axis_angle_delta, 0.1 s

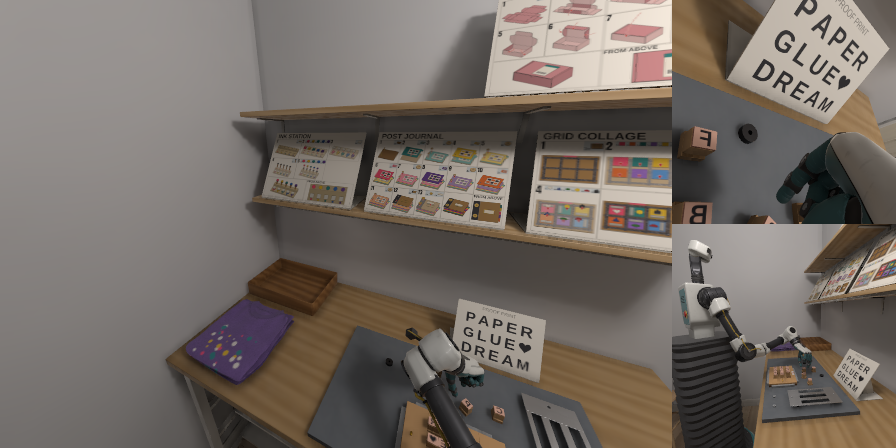R 396 -477 90, -20 -7 -98, 31 -95 1, 17, tips 15 24 124, 15 69 126, 7 43 74, -10 40 66, -21 39 60. Base. Camera 81 -29 757, 90 -24 -37, -26 -96 0

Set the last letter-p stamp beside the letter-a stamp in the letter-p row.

position: -1.0 -0.3 0.0; rotation: 0.05 -0.04 -1.00 8.3; gripper: 1.7; thumb: 0.0 0.0 0.0; index: 0.0 0.0 0.0; middle: 0.0 0.0 0.0; ring: 0.0 0.1 -0.1; little: 0.0 0.0 0.0
